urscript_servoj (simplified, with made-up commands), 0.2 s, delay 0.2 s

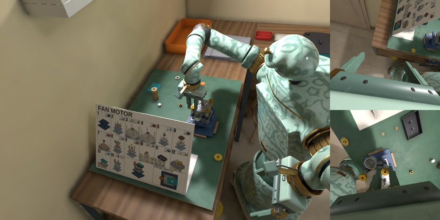R joints 130 37 -97 111 -104 111 -17, 464 -141 994, 0 0 -100, 81 -59 0, 20. L joints 140 83 -75 122 -108 124 -26, 401 340 1135, 43 -26 -86, -50 -87 1, 110. Torso joints 202. Base. Camera 617 565 1728, -3 -70 -72, -98 15 -11
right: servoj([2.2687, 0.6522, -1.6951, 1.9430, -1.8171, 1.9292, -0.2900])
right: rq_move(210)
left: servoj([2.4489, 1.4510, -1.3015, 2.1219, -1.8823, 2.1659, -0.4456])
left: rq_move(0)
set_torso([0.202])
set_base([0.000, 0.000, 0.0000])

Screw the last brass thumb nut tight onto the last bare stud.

right: servoj([2.2269, 0.6575, -1.6461, 1.9463, -1.8610, 1.9707, 0.6815])
right: rq_move(254)
set_base([0.000, 0.000, -0.0003])
